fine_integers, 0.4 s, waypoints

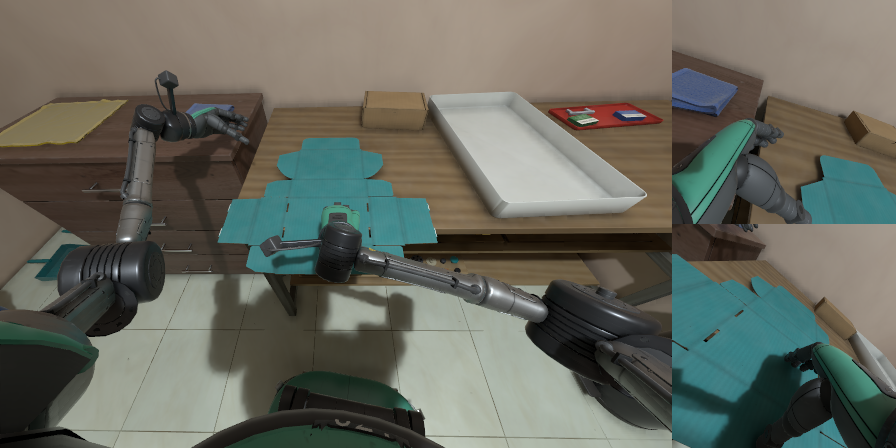R 442 80 838, 21 3 -98, 97 15 21, 96, tips 15 -12 123, 21 106 124, 4 107 125, -13 107 122, -28 104 102. L 703 380 941, 35 -76 -55, -91 -42 1, 96, tips 15 12 123, 21 -106 124, 4 -106 125, -13 -107 122, -28 -104 102. Base. Head 9 43. Camera 146 14 1266, 61 12 -78, 16 -99 -2
44189,7996,83784,19532,22710,2439,9600,1493,-1249,12291,2103,10599,12411,399,10658,12547,-1253,10674,12161,-2814,10440,10220,70337,37954,94069,20132,-12781,10815,9600,1500,1226,12299,2112,-10598,12412,378,-10585,12526,-1255,-10688,12155,-2816,-10439,10221,0,0,0,1654,7465

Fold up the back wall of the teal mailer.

44009,7950,82591,18861,21930,3868,9600,1492,-1200,12307,2113,10562,12425,445,10602,12586,-1256,10666,12164,-2815,10434,10224,70404,37925,94033,20200,-12706,10896,9600,1503,1199,12309,2112,-10566,12423,382,-10522,12523,-1256,-10690,12154,-2817,-10437,10222,-4,56,-8,1654,7466
